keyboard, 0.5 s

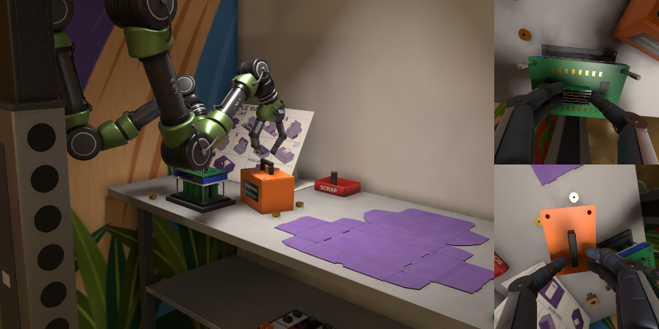R 62 307 1562, -10 99 -4, -90 -11 -41, 28, tips 0 -23 145, 12 22 147, -12 22 147. L -143 360 1586, -2 100 2, 70 2 -71, 35, tips 0 26 145, 12 -26 147, -12 -26 146. Base. Camera 1285, 0 22 98, 100 -1 0

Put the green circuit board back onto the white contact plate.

R> x1 L> f2 w1 z12 thumb 0 15 2 index 0 -14 2 middle 0 -13 2
